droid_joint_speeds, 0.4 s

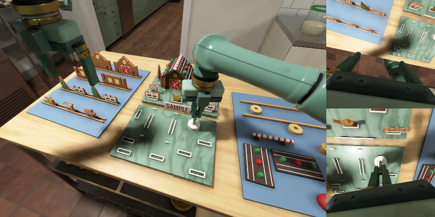R joints 98 5 -86 75 124 -114 92, 528 18 90, 0 -1 -100, 26 -97 0, 9. L joints 125 68 -88 116 163 -140 105, 408 331 253, 0 1 -100, 0 -100 -1, 110. Torso joints 264. Base. Head 17 46. Camera 175 24 460, 67 21 -72, 30 -96 0

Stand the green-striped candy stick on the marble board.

[-0.04, 0.00, -0.01, -0.01, -0.05, 0.03, -0.02, 0.94, 0.00, 0.00, 0.00, 0.00, 0.00, 0.00, 0.00, 0.00, 0.000, 0.000, 0.000, 0.000, 0.00, 0.00]
